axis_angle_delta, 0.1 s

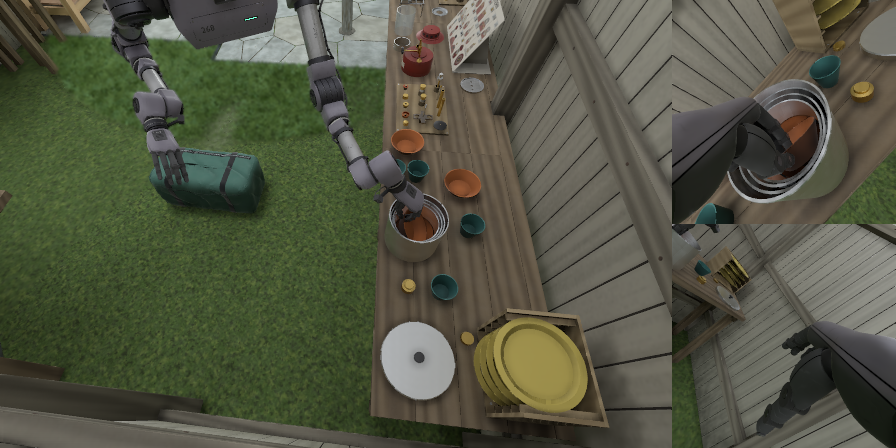R 284 -303 1094, 52 -19 -83, 84 26 47, 96, tips 15 -12 123, 26 106 124, 5 106 125, -16 106 122, -40 102 103. L 633 316 946, -4 -3 -100, -70 -71 5, 1, tips 15 -37 124, 21 -53 125, 5 -52 124, -12 -43 56, -28 -40 50. Base. Camera 1066 -109 1867, -47 19 -86, 41 91 -2

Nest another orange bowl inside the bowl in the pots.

right position: 0.0 0.0 0.0; thumb: 0.0 0.0 0.0; index: 0.0 0.0 0.0; middle: 0.0 0.0 0.0; ring: 0.0 0.0 0.0; little: 0.0 0.0 0.0
left position: 0.0 0.0 0.0; gripper: 0.3; thumb: 0.0 0.1 -0.1; index: 0.0 -0.3 0.0; middle: 0.0 -0.3 0.0; ring: 0.0 0.1 0.1; little: 0.0 0.1 0.1
